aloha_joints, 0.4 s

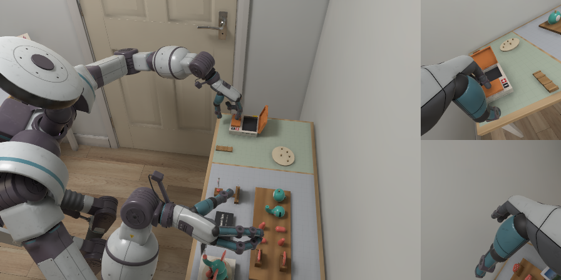R joints 64 33 2 142 8 -87 107, 704 -322 1109, 90 40 -19, 42 -90 8, 119, tips 21 -14 152, 30 130 154, 6 130 155. L joints 71 65 -25 117 64 -72 31, 714 337 836, 0 -14 -99, -99 16 -2, 34, tips 21 -21 154, 22 -96 154, 9 -54 92. Torso joints 269. Base. Camera 620 -791 1874, 1 69 -73, 100 -1 0
[1.232, 1.129, -0.444, 2.043, 1.120, -1.249, 0.534, 0.28, 0.021, -0.021, 0.154, 0.022, -0.096, 0.154, 0.009, -0.054, 0.092, 1.109, 0.583, 0.042, 2.475, 0.141, -1.518, 1.860, 1.00, 0.021, -0.014, 0.152, 0.030, 0.130, 0.154, 0.006, 0.130, 0.155, 0.269, 0.000, 0.000, 0.000]

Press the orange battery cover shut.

[1.237, 1.118, -0.459, 2.027, 1.127, -1.268, 0.528, 0.31, 0.021, -0.017, 0.154, 0.021, -0.098, 0.154, 0.009, -0.054, 0.092, 1.114, 0.582, 0.036, 2.471, 0.138, -1.519, 1.860, 1.00, 0.021, -0.014, 0.152, 0.030, 0.130, 0.154, 0.006, 0.130, 0.155, 0.269, 0.000, 0.000, 0.000]
